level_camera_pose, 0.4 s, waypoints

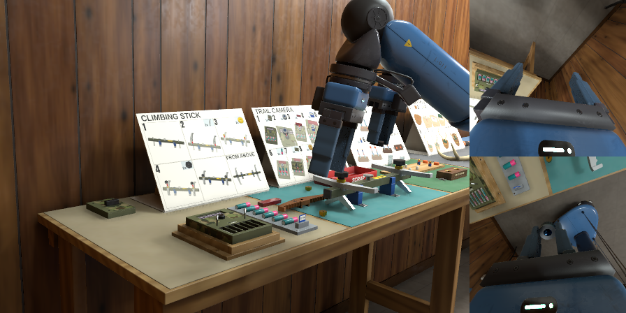R 355 162 1179, -17 99 1, 81 14 57, 31. L 148 145 738, -20 98 -3, -42 -12 -90, 94. Base. Camera 1226, 0 18 98, 100 -2 0
R589541545483599501581514557031 L537536435480598497458488410094 B500500500

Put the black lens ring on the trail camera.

R576541520491600498537506593000 L537536434480598497458488410094
